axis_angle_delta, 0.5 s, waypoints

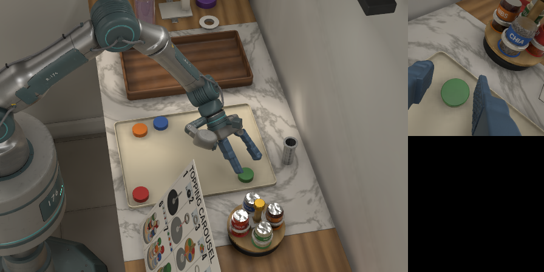R 668 184 61, 58 -47 -67, -63 -78 1, 58. Base. Camera 806 -996 1589, -13 63 -76, 97 23 3

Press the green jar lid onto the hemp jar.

position: 0.5 -0.2 -3.5; rotation: -0.26 -0.65 -0.71 0.7
base: 0.0 0.0 0.0
